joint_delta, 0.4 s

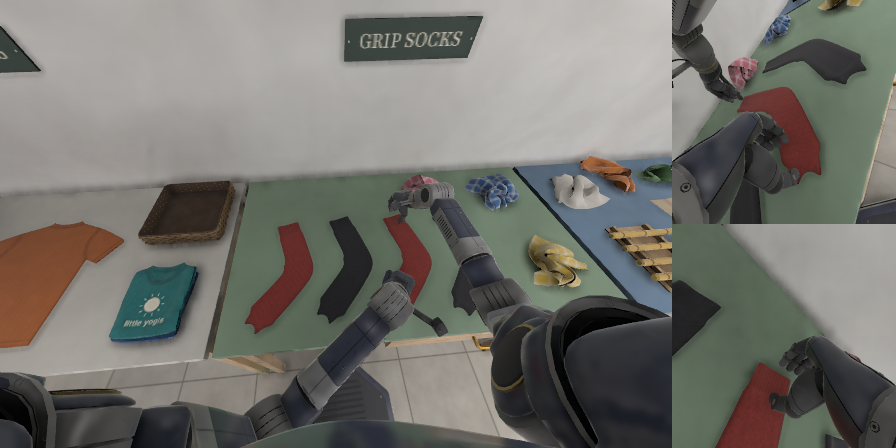R joints 44 44 -55 63 40 -54 -10, 622 -300 848, 0 0 -100, 98 19 0, 43, tips 15 18 124, 21 76 125, 4 76 125, -12 77 122, -28 79 109. L joints -91 23 34 83 -24 -66 19, 315 -214 849, 0 0 -100, -78 63 -1, 43, tips 15 -18 124, 21 -76 125, 4 -76 125, -12 -77 122, -27 -79 109. Torso joints 638. Base. Camera 108 -11 1492, 61 -7 -79, -12 -99 0

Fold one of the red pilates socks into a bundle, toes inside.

R500495500494500508495501t500500500i500500500m500500500l500500500 L502499500489500511503501t500501500i500500500m500500500l500500500 B500500500
